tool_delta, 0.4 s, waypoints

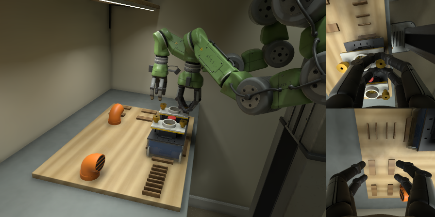R 11 338 970, 1 100 -1, -19 -1 -98, 69, tips 18 -42 147, 18 43 146, -18 42 146, -18 -42 147. L 125 319 787, 1 100 1, 94 -1 -35, 0, tips 19 4 146, 18 -3 146, -18 -3 146, -18 3 146. Base. Camera 473, 4 39 92, 100 -10 0

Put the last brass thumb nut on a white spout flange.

R500500500500500500499t500499500i500500500m500500500r500499500 L500500501500500500504t500511500i500489500m500490500r500510500 B500500500
